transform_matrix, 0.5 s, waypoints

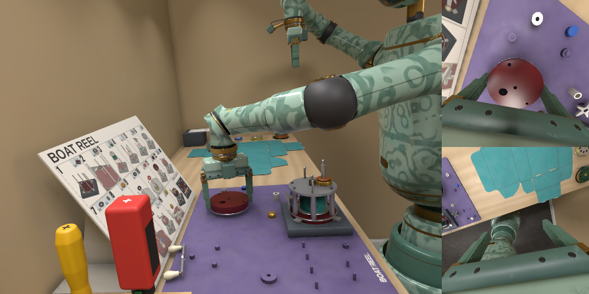R 392 -238 370, 0 0 -100, 0 -100 0, 110. L 595 203 33, 0 0 -100, -93 -37 0, 102. Base. Camera 446 907 358, 21 -95 -24, -98 -19 -10
right matrix: 1.000 0.000 -0.002 0.392 0.000 -1.000 0.001 -0.238 -0.002 -0.001 -1.000 0.370; gripper: 0.110
left matrix: 0.371 -0.929 0.001 0.595 -0.929 -0.371 -0.002 0.203 0.002 0.000 -1.000 0.033; gripper: 0.102
base: 0.000 0.000 0.000

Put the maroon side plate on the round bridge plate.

right matrix: 1.000 0.000 -0.001 0.391 0.000 -1.000 0.000 -0.237 -0.001 0.000 -1.000 0.371
left matrix: 0.908 -0.419 -0.001 0.526 -0.419 -0.908 0.000 0.225 -0.001 0.001 -1.000 0.128; gripper: 0.094
